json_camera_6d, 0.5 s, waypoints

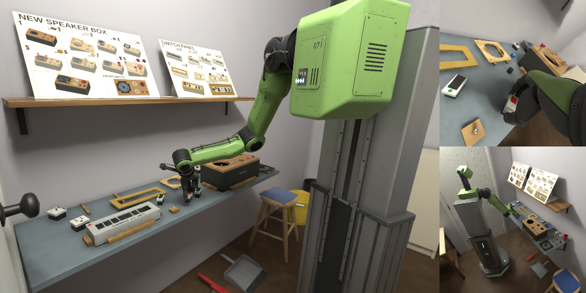R -139 213 994, -3 97 25, 21 -24 95, 40, tips 15 20 124, 24 75 125, 6 75 125, -10 42 57. Base. Camera 1271, 3 -97 -25
{"arm": {"position": [-0.139, 0.213, 0.994], "rotation": [-0.977, -0.082, 0.199, 0.213, -0.237, 0.948], "gripper": 0.040, "thumb": [0.015, 0.020, 0.124], "index": [0.024, 0.075, 0.125], "middle": [0.006, 0.075, 0.125], "ring": [-0.010, 0.042, 0.057]}, "base": [0.000, 0.000, 0.000]}

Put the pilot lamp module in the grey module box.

{"arm": {"position": [-0.136, 0.157, 0.980], "rotation": [-0.977, -0.082, 0.195, 0.209, -0.236, 0.949], "gripper": 0.025, "thumb": [0.018, 0.050, 0.115], "index": [0.022, 0.059, 0.121], "middle": [0.005, 0.060, 0.120], "ring": [-0.010, 0.042, 0.056]}, "base": [0.000, 0.000, 0.000]}
